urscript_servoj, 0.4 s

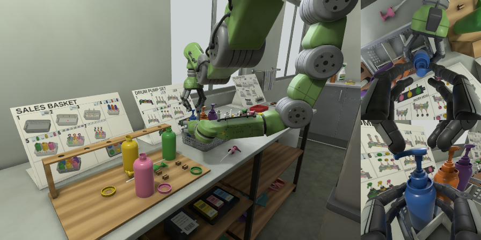R joints -36 -3 6 76 77 83 -17, 548 -144 938, 79 -56 -24, -58 -82 0, 46, tips 19 -32 145, 18 30 146, -18 34 146, -18 -35 146. L joints -36 42 15 50 130 135 51, 546 -142 1036, 0 -1 -100, 42 91 -1, 31, tips 18 23 147, 18 -24 147, -18 -24 147, -18 23 146. Torso joints 838. Base. Camera -89 560 1276, 68 -66 -31, -69 -72 0
servoj([-0.6311, -0.0452, 0.1020, 1.3313, 1.3503, 1.4421, -0.3016]) # right
rq_move(163) # right
set_thumb([0.019, -0.032, 0.145]) # right
set_index([0.018, 0.030, 0.146]) # right
set_middle([-0.018, 0.034, 0.146]) # right
set_ring([-0.018, -0.035, 0.146]) # right
servoj([-0.6272, 0.7260, 0.2598, 0.8744, 2.2664, 2.3623, 0.8863]) # left
rq_move(193) # left
set_thumb([0.018, 0.023, 0.147]) # left
set_index([0.018, -0.024, 0.147]) # left
set_middle([-0.018, -0.024, 0.147]) # left
set_ring([-0.018, 0.023, 0.146]) # left
set_torso([0.838])
set_base([0.000, 0.000, 0.0000])

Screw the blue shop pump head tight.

servoj([-0.6313, -0.0440, 0.1011, 1.3291, 1.3487, 1.4424, -0.3005]) # right
rq_move(193) # right
set_thumb([0.019, -0.010, 0.138]) # right
set_index([0.018, -0.003, 0.133]) # right
set_middle([-0.017, -0.003, 0.132]) # right
set_ring([-0.017, 0.003, 0.132]) # right
servoj([-0.6270, 0.7338, 0.1976, 0.8692, 2.3378, 2.2566, 0.9535]) # left
rq_move(192) # left
set_middle([-0.018, -0.023, 0.147]) # left
set_base([0.000, 0.000, 0.0001])
